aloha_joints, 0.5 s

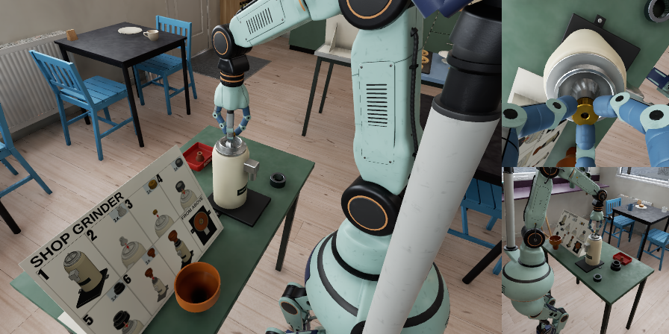R joints 16 4 110 3 58 168, 381 -107 276, -1 0 -100, -100 8 1, 17, tips 0 -17 145, 14 9 145, -14 8 145. Torso joints 259. Base. Camera 35 508 742, 32 -70 -64, -89 -46 6
[0.278, 0.062, 1.928, 0.050, 1.012, 2.924, 0.12, 0.000, -0.017, 0.145, 0.014, 0.009, 0.145, -0.014, 0.008, 0.145, 0.259, 0.000, 0.000, 0.000]

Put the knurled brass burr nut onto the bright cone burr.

[0.273, 0.061, 1.931, 0.040, 1.006, 2.472, 0.17, 0.000, -0.021, 0.145, 0.017, 0.010, 0.145, -0.017, 0.011, 0.146, 0.259, 0.000, 0.000, 0.000]
